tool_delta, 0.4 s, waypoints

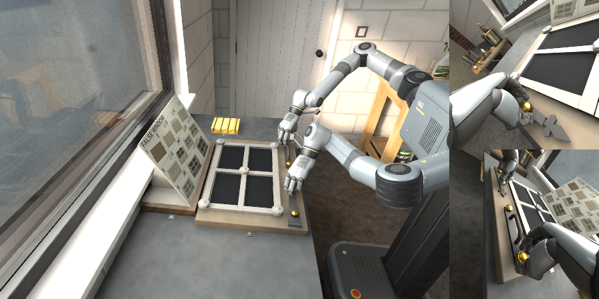R 297 689 1059, -1 100 -1, -74 -2 -68, 26, tips 17 25 123, 25 68 124, 6 69 124, -13 41 62. L 253 689 734, -1 100 0, 61 0 79, 28, tips 17 -24 124, 26 -69 125, 6 -69 125, -13 -40 66. Base. Camera 718, -1 57 82, 100 1 0

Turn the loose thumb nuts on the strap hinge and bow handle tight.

R501500500500500500499t500501500i500500500m500498500r500499504 L500500500500500500496t500497500i500504500m500504500r500500500 B500500500
